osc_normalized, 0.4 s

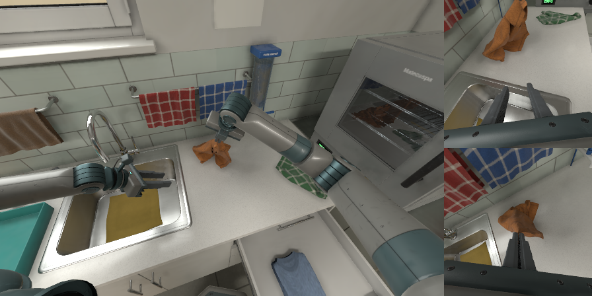R 660 102 1148, 45 26 -85, -8 -94 -33, 3. L 501 301 1044, 53 -46 -71, -65 -76 0, 44. Base. Head 8 45. Camera 136 14 1629, 70 10 -71, 14 -99 0

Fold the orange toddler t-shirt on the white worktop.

[-0.016, -0.062, 0.198, -0.096, -0.242, 0.332, 0.92, 0.000, 0.000, 0.000, 0.000, 0.000, 0.000, 0.31, 0.000, 0.000, 0.000, 0.000, 0.000]
